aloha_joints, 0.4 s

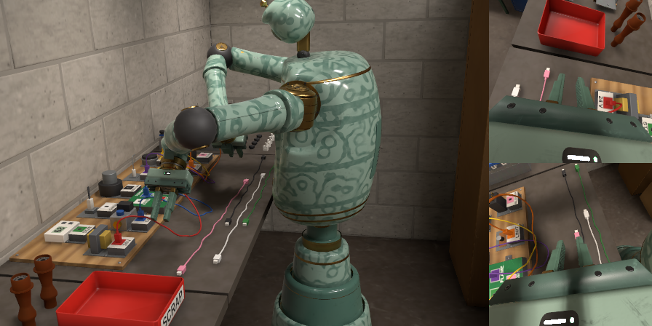R joints 114 -2 -122 114 151 -118 58, 298 -121 130, -5 -70 -71, -100 6 0, 23. L joints 103 59 -119 126 119 -146 34, 374 405 125, 4 72 -70, 100 -5 1, 23. Torso joints 364. Base. Camera -90 1532 641, 20 -93 -31, -98 -20 -4
[1.805, 1.028, -2.071, 2.207, 2.084, -2.549, 0.599, 0.21, 1.985, -0.034, -2.123, 1.990, 2.639, -2.064, 1.012, 0.21, 0.364, 0.000, 0.000, 0.000]

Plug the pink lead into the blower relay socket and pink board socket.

[1.732, 0.876, -2.312, 2.237, 2.046, -2.589, 0.927, 0.21, 1.842, -0.181, -2.280, 1.862, 2.646, -2.091, 1.066, 0.21, 0.364, 0.000, 0.000, 0.000]
